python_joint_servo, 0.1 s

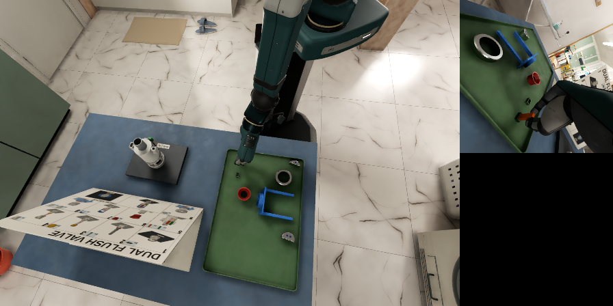R joints 60 43 126 -30 -32, 303 -426 900, -20 -28 -94, 82 -57 0, 2, tips 15 34 124, 16 57 126, 7 44 68. Torso joints 733. Base. Camera 562 -524 1582, -39 10 -91, 41 91 -7
arm.servo_j([1.043, 0.742, 2.203, -0.527, -0.553])
arm.gripper.move(0.002)
arm.move_thumb(0.015, 0.034, 0.124)
arm.move_index(0.016, 0.057, 0.126)
arm.move_middle(0.007, 0.044, 0.068)
torso.move(0.733)
base.move(0.000, 0.000, 0.000)

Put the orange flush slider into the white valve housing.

arm.servo_j([1.043, 0.678, 2.223, -0.483, -0.553])
arm.gripper.move(0.000)
arm.move_thumb(0.016, 0.037, 0.123)
arm.move_index(0.017, 0.053, 0.124)
arm.move_middle(0.007, 0.044, 0.067)
